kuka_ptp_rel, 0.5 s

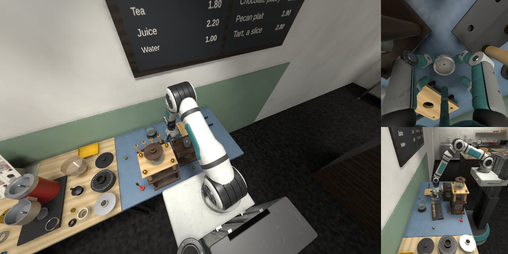R joints -4 57 95 0 27 11, 599 37 65, 0 0 -100, 99 -12 0, 75, tips 0 -45 147, 42 -14 146, 27 37 146, -26 37 146, -43 -14 146. Torso joints 852. Base. Head -25 52. Camera 12 155 972, 56 -26 -79, -42 -91 0

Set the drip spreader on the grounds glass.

PTP_REL {A1 0.04, A2 4.28, A3 -2.40, A4 0.01, A5 -1.86, A6 -0.06}
GRIP(74.5)
